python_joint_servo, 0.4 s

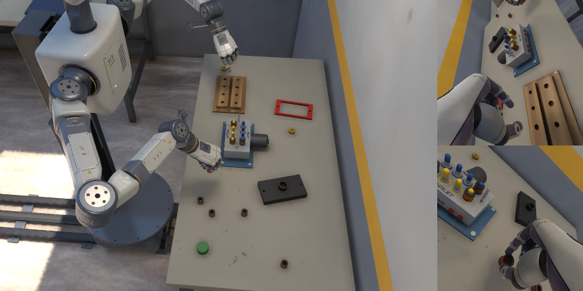R joints 71 60 -89 131 38 -69 71, 470 -182 82, 1 1 -100, 99 15 1, 7, tips 15 31 124, 16 62 125, 7 44 68, -9 40 60, -21 40 55. L joints 73 82 -77 126 87 -48 -26, 458 271 150, 24 11 -97, -42 91 0, 14, tips 15 -26 124, 15 -67 126, 6 -43 74, -10 -41 66, -21 -39 59. Torso joints 722. Base. Camera 628 -946 1144, -11 63 -77, 99 17 0
right.servo_j([1.242, 1.045, -1.553, 2.279, 0.660, -1.208, 1.238])
right.gripper.move(0.007)
right.move_thumb(0.015, 0.031, 0.124)
right.move_index(0.016, 0.062, 0.125)
right.move_middle(0.007, 0.044, 0.068)
right.move_ring(-0.009, 0.040, 0.060)
right.move_little(-0.021, 0.040, 0.055)
left.servo_j([1.268, 1.424, -1.349, 2.197, 1.514, -0.845, -0.461])
left.gripper.move(0.014)
left.move_thumb(0.015, -0.026, 0.124)
left.move_index(0.015, -0.067, 0.126)
left.move_middle(0.006, -0.043, 0.074)
left.move_ring(-0.010, -0.041, 0.066)
left.move_little(-0.021, -0.039, 0.059)
torso.move(0.722)
base.move(0.000, 0.000, 0.000)

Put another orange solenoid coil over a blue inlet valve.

right.servo_j([1.340, 0.682, -1.486, 2.110, 0.738, -1.543, 1.480])
right.gripper.move(0.000)
right.move_thumb(0.016, 0.041, 0.121)
right.move_index(0.018, 0.052, 0.122)
right.move_middle(0.007, 0.044, 0.064)
right.move_ring(-0.010, 0.041, 0.057)
right.move_little(-0.021, 0.040, 0.052)
left.servo_j([1.268, 1.425, -1.349, 2.197, 1.517, -0.844, -0.463])
left.move_index(0.016, -0.067, 0.125)
